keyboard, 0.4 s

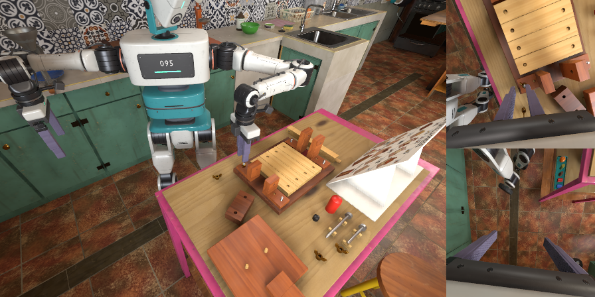R -576 504 570, 0 100 0, 50 0 -87, 128. L 83 580 588, 3 100 0, 42 -2 -91, 28. Base. Camera 678, 1 68 73, 100 -1 0

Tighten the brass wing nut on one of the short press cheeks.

L> f2 k1 q38
